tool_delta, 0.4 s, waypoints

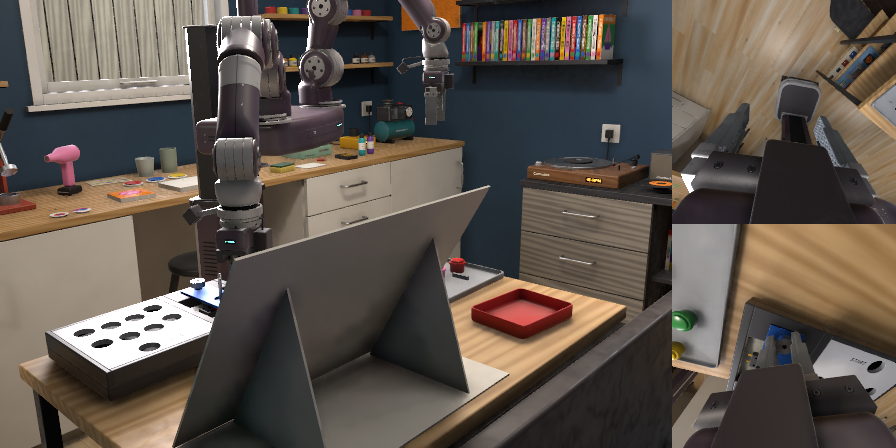R -155 376 984, 0 100 -1, -22 -1 -98, 22. L 259 176 1754, 0 100 0, -34 0 -94, 94. Base. Camera 1263, -1 25 97, 100 3 0

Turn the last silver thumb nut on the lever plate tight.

R501499500500501611478 L500500500 B500500500
